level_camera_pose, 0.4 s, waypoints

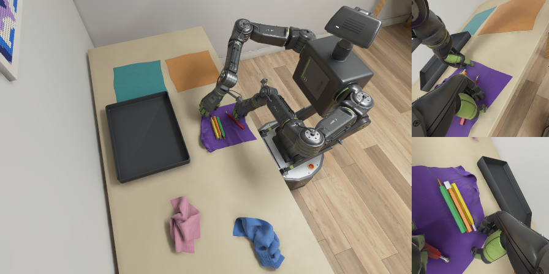R 33 1036 788, -2 97 24, -78 14 -62, 39, tips 15 20 124, 21 73 125, 4 74 125, -13 75 121, -27 76 109. L 189 1040 772, 5 100 0, 99 -4 -15, 10, tips 15 -34 125, 21 -59 125, 4 -60 125, -13 -60 122, -28 -62 109. Base. Camera 1835, 0 85 52, 100 0 0
R508759447498597524422514438039t500500500i500500500m500500500r500500500l500500500 L547760443505600500599496485010t500500500i500500500m500500500r500500500l500500500 B500500500

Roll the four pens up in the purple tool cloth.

R503760447499597524423514438041i500504501 L547760443504600501599496485011t500501499r500499500
